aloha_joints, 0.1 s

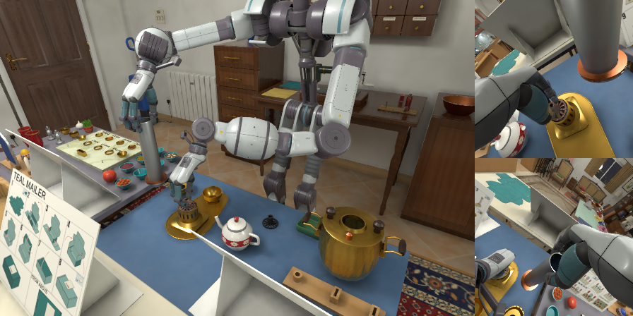R joints 88 50 -73 107 54 -71 49, 751 -179 316, 0 0 -100, 99 16 0, 47, tips 22 25 153, 30 92 154, 6 93 154. L joints 52 13 -54 90 5 -83 61, 731 -48 52, 0 0 -100, -99 -16 0, 11, tips 22 -44 152, 29 -74 154, 5 -76 154. Torso joints 530. Base. Camera 1222 633 662, -66 -57 -49, -64 77 -4
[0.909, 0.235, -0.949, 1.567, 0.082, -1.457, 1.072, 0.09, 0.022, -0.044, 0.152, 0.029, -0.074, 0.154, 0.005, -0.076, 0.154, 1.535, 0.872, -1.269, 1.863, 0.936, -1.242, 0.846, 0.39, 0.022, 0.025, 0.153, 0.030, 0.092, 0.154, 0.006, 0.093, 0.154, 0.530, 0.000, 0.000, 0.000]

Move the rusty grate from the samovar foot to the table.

[0.928, 0.239, -0.936, 1.609, 0.101, -1.510, 1.058, 0.00, 0.022, -0.053, 0.150, 0.029, -0.069, 0.152, 0.006, -0.072, 0.153, 1.535, 0.872, -1.269, 1.864, 0.937, -1.243, 0.847, 0.27, 0.023, 0.053, 0.146, 0.029, 0.073, 0.150, 0.006, 0.082, 0.152, 0.530, 0.000, 0.000, 0.000]
